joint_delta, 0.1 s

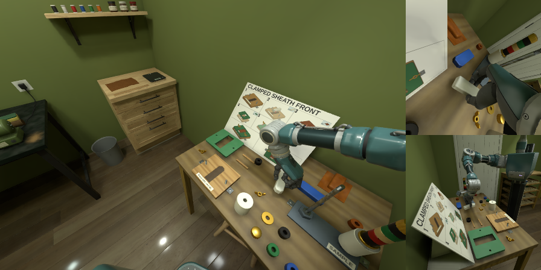R joints 103 25 -126 87 100 -98 161, 509 -173 833, -13 4 -99, -30 -95 0, 26, tips 15 25 124, 24 66 126, 6 67 125, -10 40 60, -21 40 54. Torso joints 625. Base. Camera 132 26 1352, 68 26 -68, 35 -94 0

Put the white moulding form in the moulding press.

R519490498567428516428486t502520494i498488497m500491497r500501497l500500498 B500500500
